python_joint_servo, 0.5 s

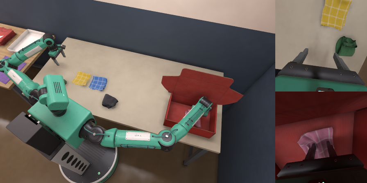R joints 103 65 -108 54 98 -88 -28, 611 -706 838, 1 0 -100, 26 -97 0, 38. L joints 124 86 -101 118 107 -105 -40, 418 452 960, 1 -9 -100, -97 -26 1, 90. Torso joints 462. Base. Camera -82 -613 2019, 46 28 -84, 53 -85 1
right.servo_j([1.793, 1.141, -1.886, 0.934, 1.719, -1.527, -0.489])
right.gripper.move(0.038)
left.servo_j([2.161, 1.499, -1.767, 2.056, 1.864, -1.834, -0.696])
left.gripper.move(0.090)
torso.move(0.462)
base.move(0.000, 0.000, 0.000)

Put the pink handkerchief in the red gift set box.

right.servo_j([1.771, 1.121, -1.879, 0.866, 1.735, -1.527, -0.541])
right.gripper.move(0.062)
left.servo_j([2.162, 1.496, -1.767, 2.056, 1.865, -1.834, -0.694])
